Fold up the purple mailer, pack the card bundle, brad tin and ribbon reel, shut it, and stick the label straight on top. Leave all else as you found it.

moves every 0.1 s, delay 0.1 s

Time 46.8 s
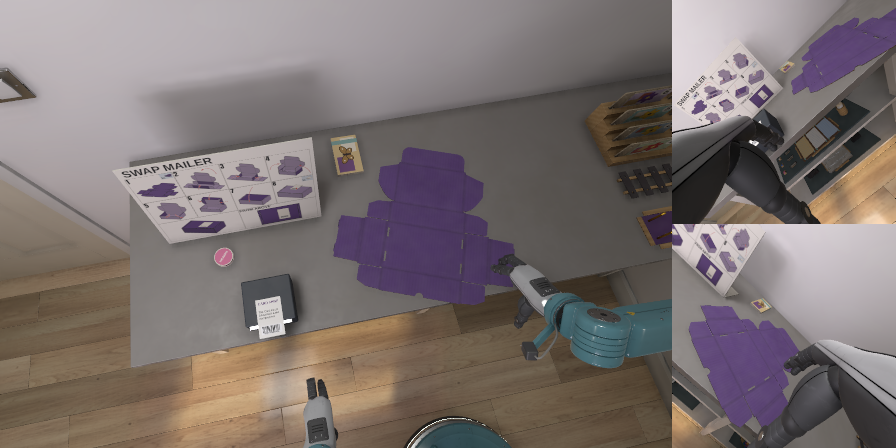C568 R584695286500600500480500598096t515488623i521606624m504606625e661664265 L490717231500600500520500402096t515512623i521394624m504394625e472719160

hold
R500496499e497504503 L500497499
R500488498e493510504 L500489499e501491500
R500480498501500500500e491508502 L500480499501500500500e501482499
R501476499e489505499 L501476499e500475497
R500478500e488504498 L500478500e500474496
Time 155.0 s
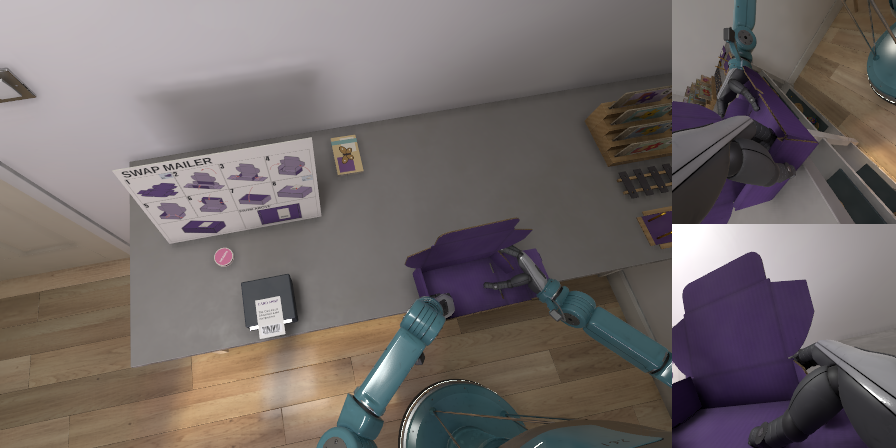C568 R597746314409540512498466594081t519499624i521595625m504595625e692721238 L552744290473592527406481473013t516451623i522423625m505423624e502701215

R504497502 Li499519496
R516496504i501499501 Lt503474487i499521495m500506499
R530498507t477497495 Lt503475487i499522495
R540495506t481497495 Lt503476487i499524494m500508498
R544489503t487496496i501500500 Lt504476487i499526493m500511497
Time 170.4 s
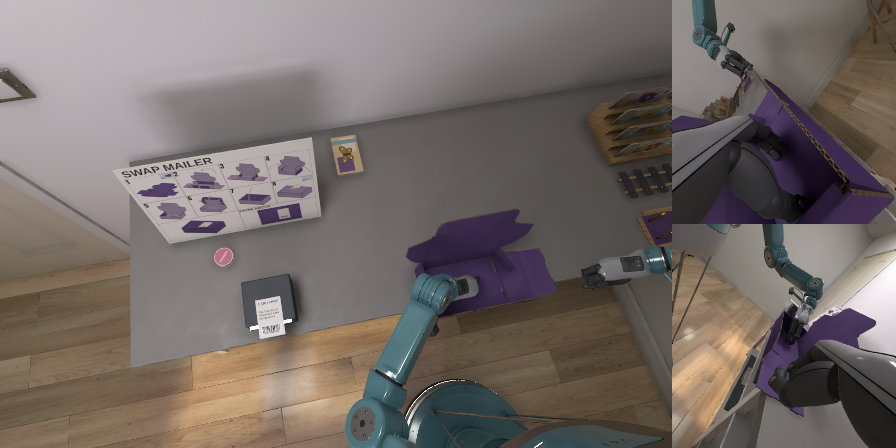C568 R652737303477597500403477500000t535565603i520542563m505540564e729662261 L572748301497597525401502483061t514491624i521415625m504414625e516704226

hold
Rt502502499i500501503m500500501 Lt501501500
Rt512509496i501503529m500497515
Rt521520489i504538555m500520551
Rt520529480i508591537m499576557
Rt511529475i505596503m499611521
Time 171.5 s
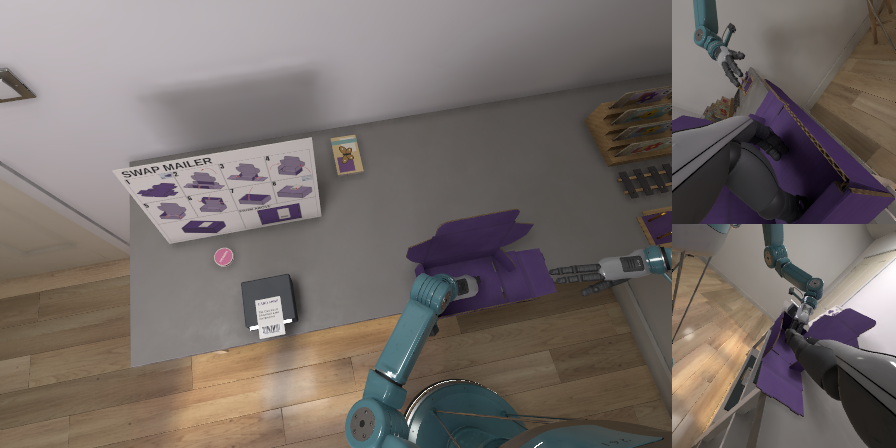C568 R652737303477597500403477500029t557604574i526643598m504652603e729662261 L572748301498597525401502483061t514491624i521415625m504414625e516704226

R496510517500502500500
R494517527500504500500t501499500m500501499e484508519
R492523535500505500500m500501498 Li500499500
R491525540500505500500t500500499
R490526541500505499500t499500500
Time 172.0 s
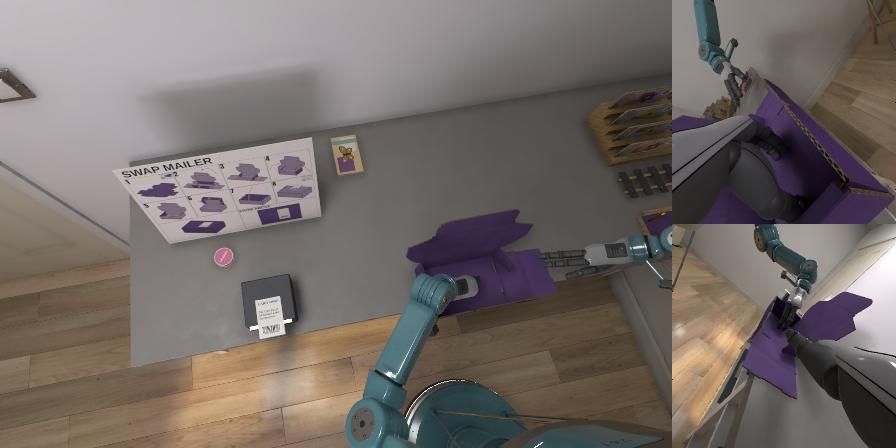C568 R650743313477597501403477505030t556604574i527644597m504654602e723666268 L572748301498597525401502483061t514491624i521415625m504414625e516704226

R491524538501505499500m500501498e474527515
R492520532501505500500m500501498e477526509
R486516524500501500500m500502497e474523510
R473512519500493500500
R470509506500491500500m500503496
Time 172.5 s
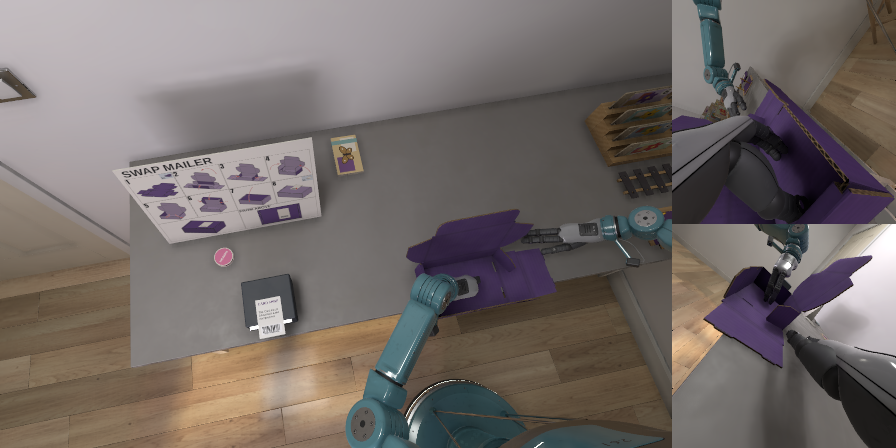C568 R643755332477597502403477510029t555604574i527644597m504651606e708679276 L572748301498597525401502483061t513491624i520415625m504414625e516704226

R480504490501495499500
R494500477501497499500
R500499472500496500500
R496499473499494500500
R488500477500492500500
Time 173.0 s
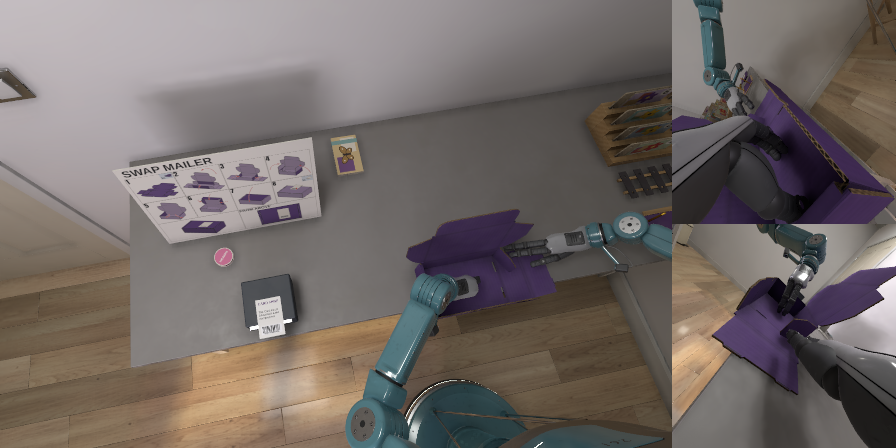C568 R636756323478598500402478499029t555604574i527644597m504651606e706681277 L572748301498597525401502483061t513491624i521415625m504414625e516704226

R482500484500491500500
R480500491499491500500
R478500498499492500500m500503497e482501511
R475501502500494500500m500503496e479501512
R475501505
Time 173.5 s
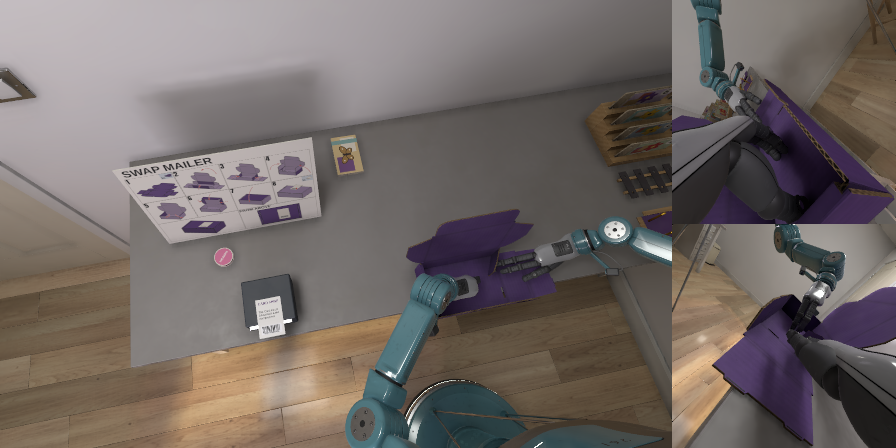C568 R626756317478597496404478484029t555604574i527644597m504652605e703681279 L572748301498597525401502483061t513491624i520415625m504414625e516704226

R478501509500499500500m500502496
R484501511m500502496
R489501509
R501501504m499500499
R517500498500502500500
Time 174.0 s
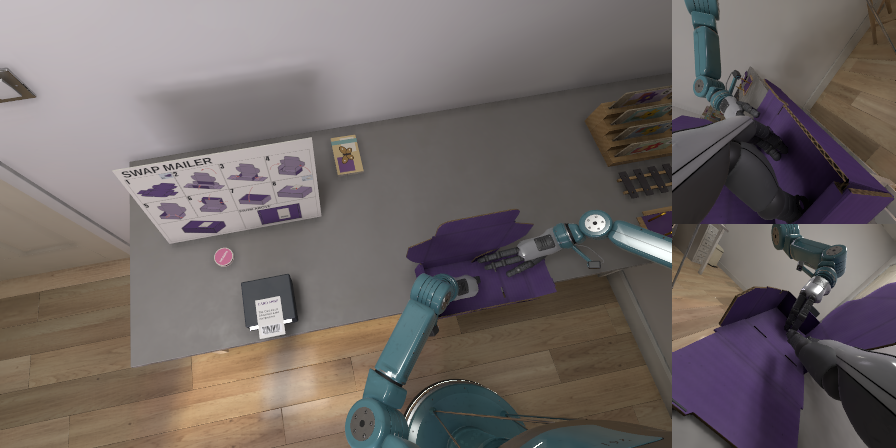C568 R618756321478597496404478482030t555604574i527644597m505654600e693683283 L572748301497597525401502483061t513491624i521415625m504414625e516704226

R528501494
R530501492499503500500m499501500
R534501490499503500500m499501500
R543500490500504500500m500499502e534490482
R548499486500505500500m500499502e537486479
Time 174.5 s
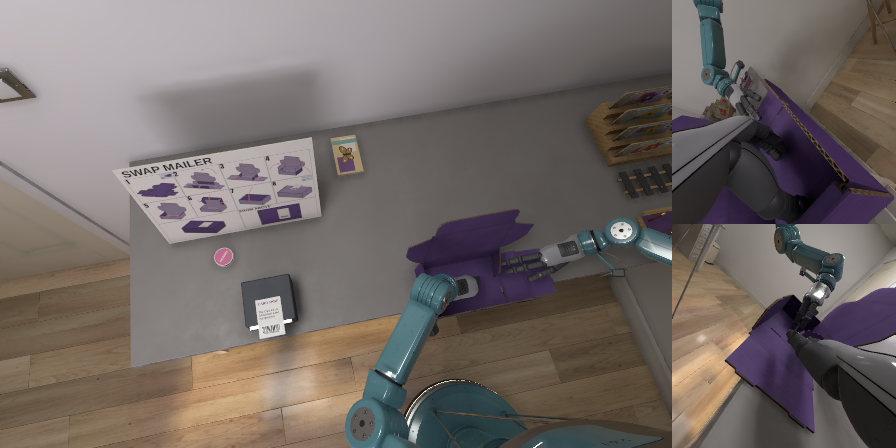C568 R633756316478597497403478487030t555604574i527644597m504654600e705681278 L572748301498597525401502483061t513491624i521415625m504414625e516704226

R548498480499506500500
R540500471499506500500
R530505463500507500500
R518506461500506500500
R508504466499504500500
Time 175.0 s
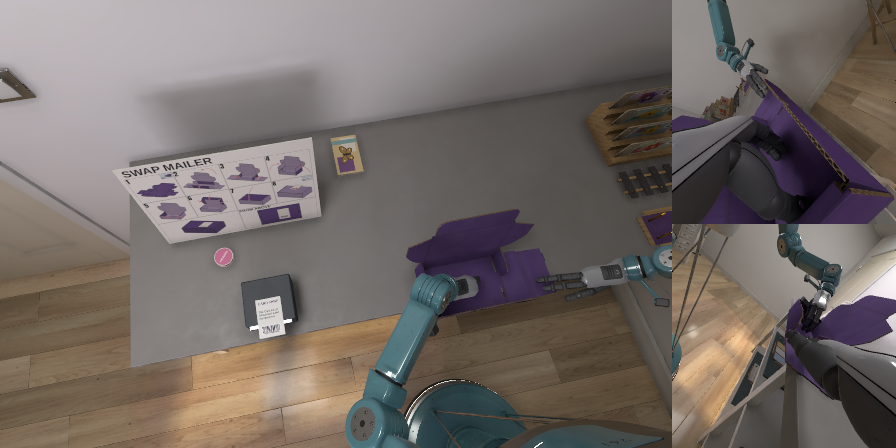C568 R653756303478597500403478497030t555604574i527644597m504653602e725674263 L572748301498597525401502483061t513491624i521415625m504414625e516704226

R502502471499502500500
R500501473500502500500
R490501477
R471501485
R465500497499500500500e488506517
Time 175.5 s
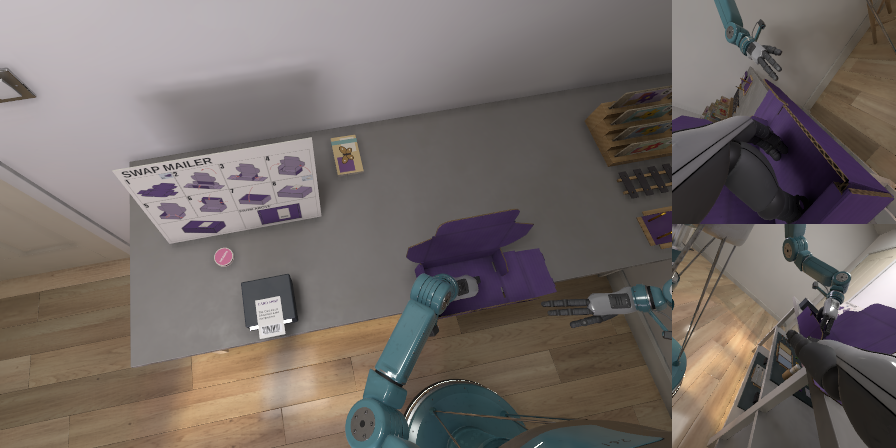C568 R654757286478597501403478503030t555604574i527644597m504653602e731670255 L572748301497597525401502483061t513491624i520415625m504414625e516704226

R473499509
R485499520500499500500
R491499529500496500500
R489498534500494500500
R481499533499493500500
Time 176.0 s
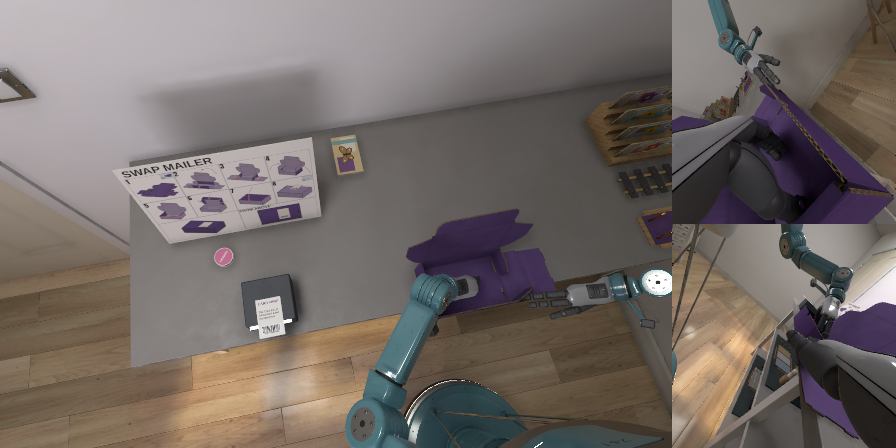C568 R642756292478597501403478500030t555604574i527644597m507653603e724673263 L572748301497597525401502483061t513491624i520415624m504414625e516704226

R473499525499492500500m497501499
R468500515500491500500m497501499
R470501506500492500500e476505518
R476501499500495500500
R483501495500497500500
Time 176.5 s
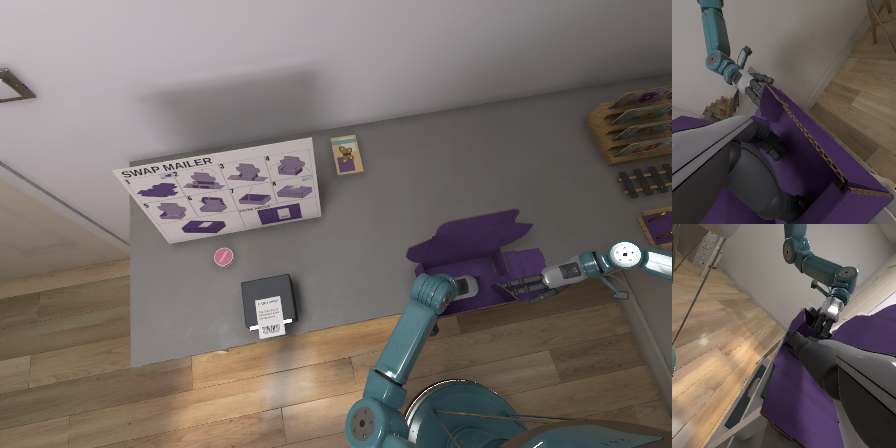C568 R628755303478597496404477484030t555604574i526643597m503654602e711679274 L572748301497597525401502483061t513491624i520415624m504414625e516704226

R488501492m501500500 L497512499
R491501492
R494501493i502500500
R508501501500501500500
R529500513500503500500i502500499
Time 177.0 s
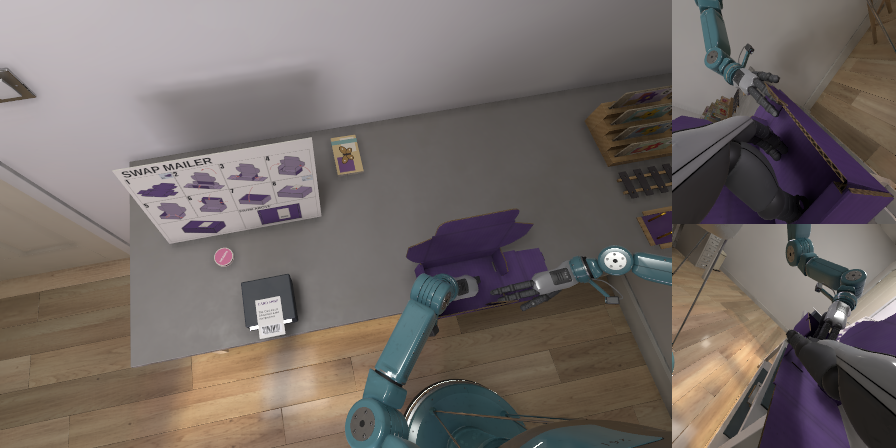C568 R623756299478597496404477483030t555604574i526643597m504654602e708679276 L572748301497597525401502483061t513491624i520415624m504414625e516704226

R544502514500506501500
R547505505500510504500
R542505493499512506500i499500500e530494472
R532503485500510505500
R524502481500509505500
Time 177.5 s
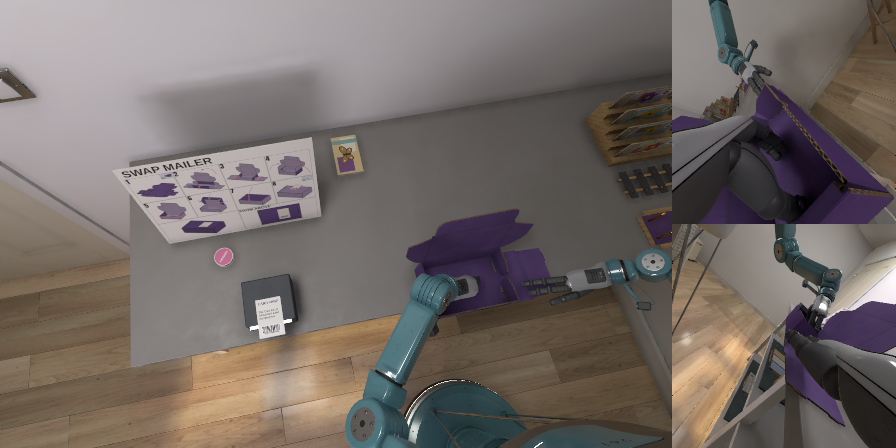C568 R644757300471596499404471498030t555604574i527643596m504654602e721678265 L572748301497597525401502483061t513491624i520415625m504414625e516704226

R522502479500508505500
R519503481500507504500e517497475
R514505485500506503500
R511507488500506503500
R510507489500505503500
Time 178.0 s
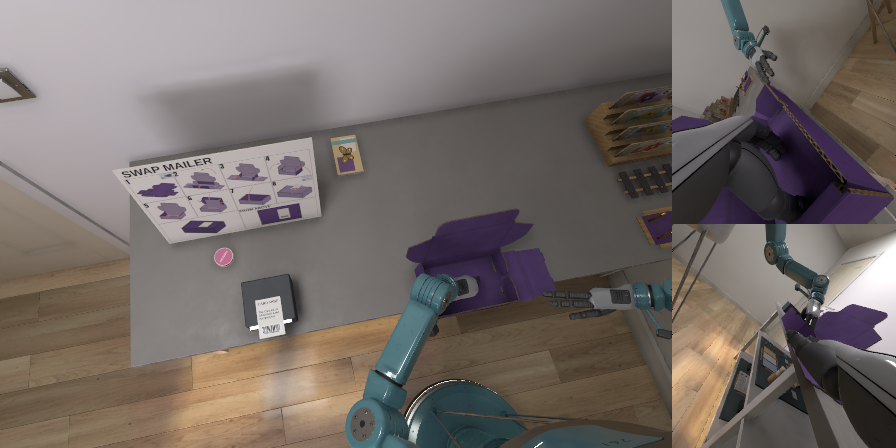C568 R653758290465594504407465510030t555604574i527643597m504654602e731675252 L572748301497597525401502483061t513491624i520415625m504414625e516704226

R510508488500505503500
R510508488500505503500
R510511489500505504500
R506519493501506504500
R503526494501507505500
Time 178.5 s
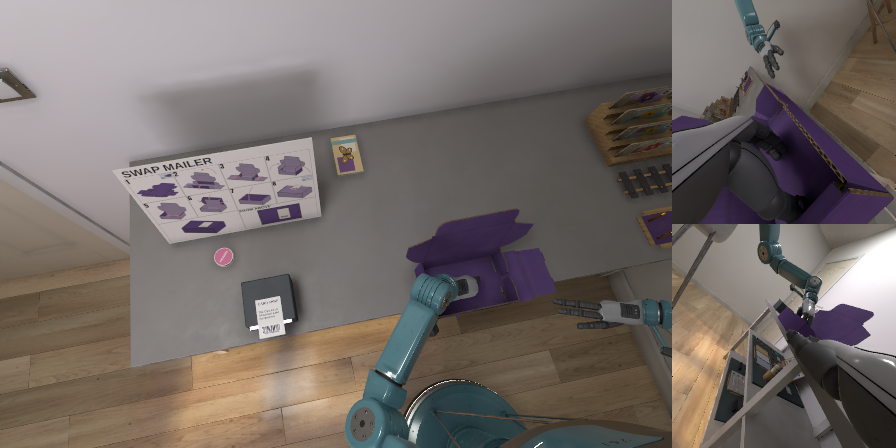C568 R658761284460591508411459518030t555604574i527643597m504654602e734678242 L572748301497597525401502483061t513491624i520415625m504414625e516704226

R501529495501507506500e490536471
R499525501501507505500e486537474
R492516519501506504500e482533487
R488507529501504503500e482527499
R492502520501502502500e489514502
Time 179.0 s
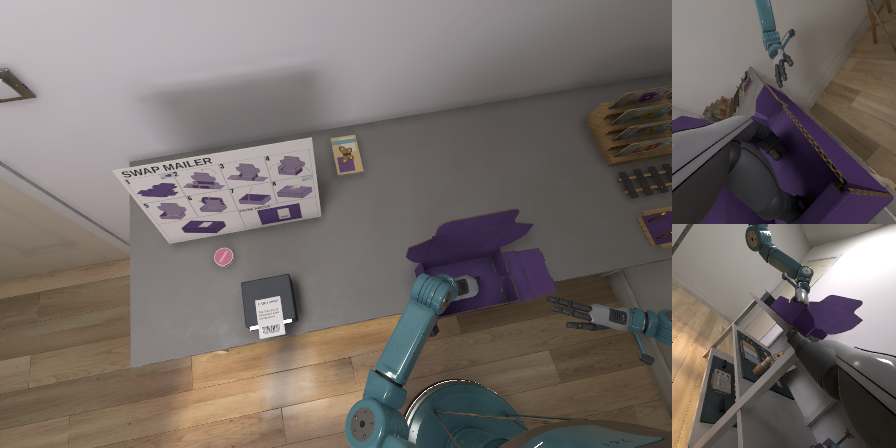C568 R657774287452586516418449528030t555604574i527643597m504654602e728696230 L572748301497597525401502483061t513491624i520415625m504414625e516704226

hold
hold
hold
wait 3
R500501500
hold
